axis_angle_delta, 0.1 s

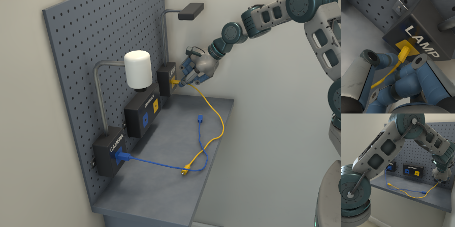R 667 -355 924, 70 6 -71, 8 -100 -1, 3, tips 0 -13 158, -16 0 127, 0 9 158, 23 0 96. Base. Camera 207 717 1464, 38 -78 -50, -91 -40 -7

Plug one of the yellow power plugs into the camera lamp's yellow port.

position: 0.4 0.3 0.0; rotation: -0.21 -0.88 0.42 0.8; gripper: 0.1; thumb: 0.0 0.4 -0.1; index: -0.4 0.0 -0.4; middle: 0.0 0.2 -0.1; ring: 0.0 0.0 0.3
base: 0.0 0.0 0.1
